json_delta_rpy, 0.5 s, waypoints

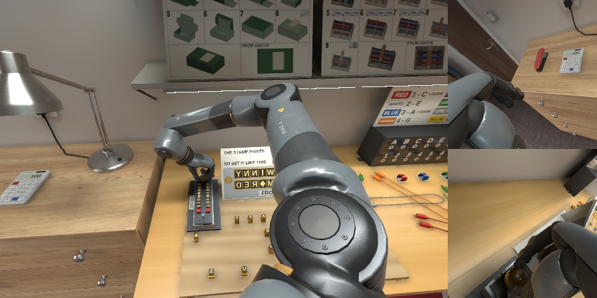R 513 -446 937, 0 0 -100, -44 -90 0, 10, tips 17 29 123, 25 67 125, 6 44 74, -13 40 65. L 569 208 1303, 0 0 -100, -100 0 0, 96, tips 17 13 122, 29 -106 123, 6 -107 125, -18 -107 121. Base. Head -51 38. Camera 105 -68 1494, 50 -61 -61, -78 -63 0

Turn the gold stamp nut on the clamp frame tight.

{"right": {"position": {"x": 1.8, "y": 2.2, "z": -0.4}, "rotation": {"roll": 0.0, "pitch": -0.1, "yaw": -43.5}, "grip": 0.00, "thumb": {"thumb_x": 1.2, "thumb_y": 6.1, "thumb_z": -1.4}, "index": {"index_x": -1.0, "index_y": -7.4, "index_z": -2.1}, "middle": {"middle_x": 0.0, "middle_y": 0.1, "middle_z": -5.9}, "ring": {"ring_x": -0.1, "ring_y": 0.0, "ring_z": -5.7}}, "left": {"position": {"x": -0.4, "y": 0.7, "z": 0.0}}, "head": {"pan": 0.2, "tilt": 0.0}}
